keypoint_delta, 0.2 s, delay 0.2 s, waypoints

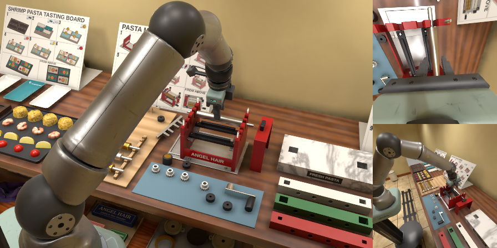R 115 640 955, 9 97 24, 34 -26 91, 33. Base. Camera 777, 1 59 81, 100 -2 0

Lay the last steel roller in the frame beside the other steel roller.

R363461509491502470495510483 B500501500
